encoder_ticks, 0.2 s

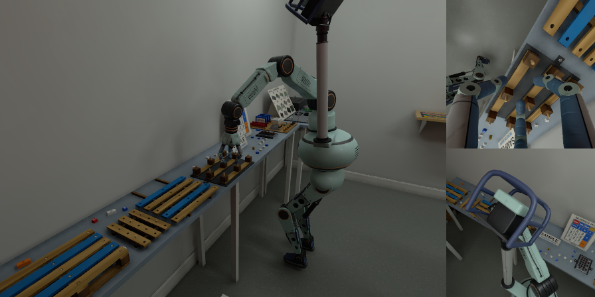R joints -65 49 74 -13 55 71, 267 548 917, 7 -4 -100, 100 3 7, 51, tips 0 -33 147, 29 17 147, -29 17 146. Torso joints 291. Base. Camera -323 1545 1433, 50 -79 -37, -85 -53 -2
1311,2603,2894,1895,2673,2854,51,0,-33,147,29,17,147,-29,17,146,291,0,0,2048

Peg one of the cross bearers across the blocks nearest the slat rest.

1311,2603,2894,1895,2673,2854,50,0,-34,147,29,17,147,-29,17,146,291,-2,26,2047
